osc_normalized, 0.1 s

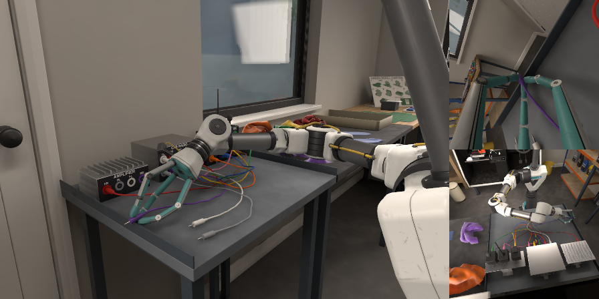R 641 183 31, 0 84 -54, 0 -54 -84, 7, tips 0 -19 200, 4 2 200, -5 3 199. Base. Camera 88 522 357, 64 -72 -26, -75 -66 0

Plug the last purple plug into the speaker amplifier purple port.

[-0.001, 0.001, 0.022, 0.036, 0.007, 0.000, 1.00, 0.000, 0.000, 0.000, 0.000, 0.000, 0.000, 0.000, 0.000, 0.000, 0.000, 0.000, 0.000]
